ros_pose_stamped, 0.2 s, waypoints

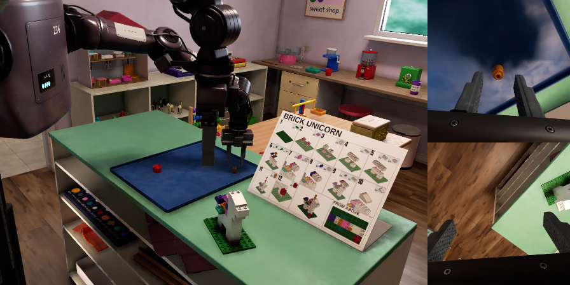R 488 -153 377, 0 0 -100, 0 100 0, 110. L 565 476 51, 0 0 -100, 99 10 0, 38. Base. Camera 509 -782 644, -2 92 -38, 100 4 5
right_pose: {position: {x: 0.4884, y: -0.1526, z: 0.3774}, orientation: {x: 0.000, y: -1.000, z: 0.001, w: 0.001}}
right_gripper: {position: 0.1100}
left_pose: {position: {x: 0.5654, y: 0.4757, z: 0.0513}, orientation: {x: 0.671, y: 0.742, z: 0.000, w: 0.001}}
left_gripper: {position: 0.0382}
base: {forward: 0.0000, left: 0.0000, turn_left: 0.000}

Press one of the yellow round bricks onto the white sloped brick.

right_pose: {position: {x: 0.4882, y: -0.1527, z: 0.3776}, orientation: {x: 0.000, y: -1.000, z: 0.000, w: 0.002}}
left_pose: {position: {x: 0.5647, y: 0.4748, z: 0.0515}, orientation: {x: 0.671, y: 0.742, z: -0.001, w: 0.001}}
base: {forward: 0.0000, left: -0.0001, turn_left: 0.000}
